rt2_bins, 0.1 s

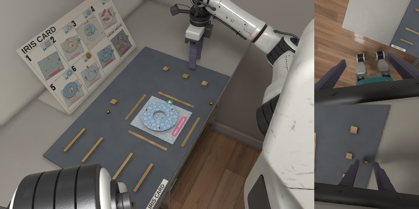R 174 -686 45, 0 0 -100, -41 -91 0, 45. L 357 18 270, 0 0 -100, 0 -100 0, 128. Base. Camera 292 77 718, 2 -63 -77, -100 -1 -2

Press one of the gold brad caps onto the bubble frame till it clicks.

0 128 128 125 128 128 128 213 128 128 128 128 128 128 0 128 128 128
